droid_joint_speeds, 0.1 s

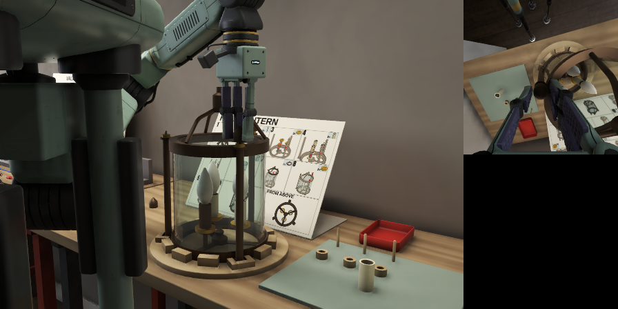R joints -6 112 48 112 49 115 102, 392 -268 276, 0 0 -100, 73 68 0, 31. Torso joints 609. Base. Camera -378 -348 367, 98 12 -18, 12 -99 0

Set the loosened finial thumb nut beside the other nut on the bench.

[0.01, -0.01, 0.00, 0.00, 0.01, 0.01, 0.04, 0.74, 0.000, 0.000, 0.000, 0.00]
